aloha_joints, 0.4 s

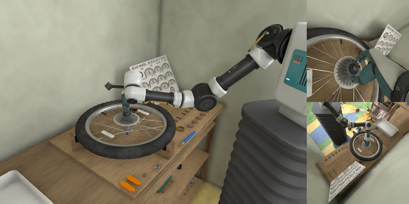R joints 32 18 67 -22 -95 80, 504 -487 951, 0 -1 -100, -4 -100 1, 54, tips 15 13 124, 23 81 125, 6 83 125, -10 40 65, -22 40 57. Torso joints 444. Base. Camera 665 454 1477, -27 -85 -45, -96 28 4
[0.566, 0.314, 1.161, -0.390, -1.653, 1.397, 0.56, 0.015, 0.013, 0.124, 0.023, 0.081, 0.125, 0.006, 0.083, 0.125, -0.010, 0.040, 0.065, -0.022, 0.040, 0.057, 0.444, 0.000, 0.000, 0.000]

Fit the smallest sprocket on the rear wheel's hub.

[0.597, 0.329, 1.234, -0.386, -1.744, 1.344, 0.54, 0.015, 0.013, 0.124, 0.023, 0.081, 0.125, 0.006, 0.081, 0.125, -0.010, 0.040, 0.065, -0.022, 0.040, 0.058, 0.444, 0.000, 0.000, 0.000]
